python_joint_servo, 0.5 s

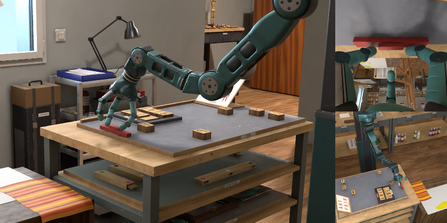R joints -15 35 77 -4 -78 -123, 611 205 914, 2 50 -86, -84 48 25, 66, tips 0 -42 149, 36 21 149, -36 21 149. Torso joints 690. Base. Camera -729 1383 1347, 66 -72 -22, -73 -68 3
arm.servo_j([-0.257, 0.615, 1.339, -0.068, -1.359, -2.154])
arm.gripper.move(0.066)
arm.move_thumb(0.000, -0.042, 0.149)
arm.move_index(0.036, 0.021, 0.149)
arm.move_middle(-0.036, 0.021, 0.149)
torso.move(0.690)
base.move(0.000, 0.000, 0.000)

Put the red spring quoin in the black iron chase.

arm.servo_j([-0.256, 0.609, 1.315, -0.070, -1.328, -2.151])
arm.gripper.move(0.059)
arm.move_thumb(0.000, -0.037, 0.143)
arm.move_index(0.031, 0.018, 0.141)
arm.move_middle(-0.031, 0.018, 0.141)
